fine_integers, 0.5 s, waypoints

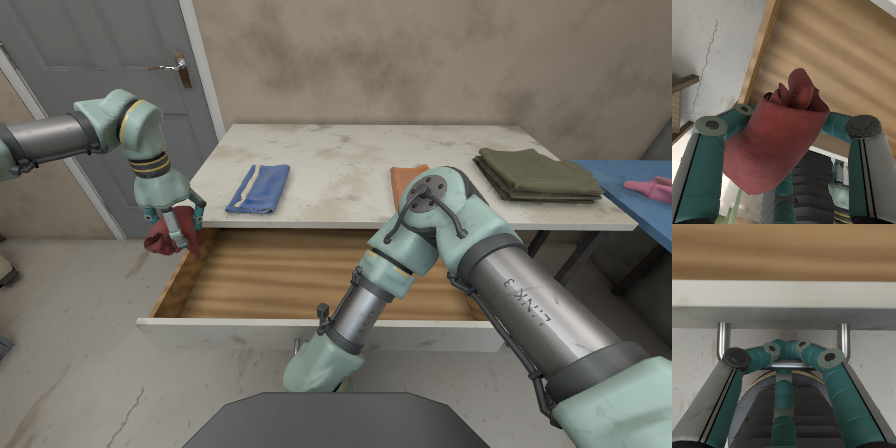R 398 27 688, 54 0 -84, -42 -87 -27, 0, tips 0 -5 146, 4 4 145, -7 4 145. L 564 328 888, 0 0 -100, 81 -59 0, 43, tips 0 30 147, 24 -14 147, -26 -15 147. Base. Head 0 40. Camera 112 3 1296, 76 0 -65, 0 -100 0
39838,2651,68779,-27804,7414,-8211,0,0,-482,14624,373,413,14518,-664,361,14537,56390,32849,88827,28035,14168,-56,4277,0,3035,14709,2377,-1360,14654,-2631,-1528,14712,0,0,0,9,6979

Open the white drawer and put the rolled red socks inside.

38846,2527,68953,-27841,7398,-8199,3522,0,2154,12664,-2462,-1427,11756,2310,-1300,11869,56360,32834,88848,28034,14170,-49,4140,0,2996,14702,2323,-1338,14602,-2568,-1503,14702,-10,1,2,36,6990
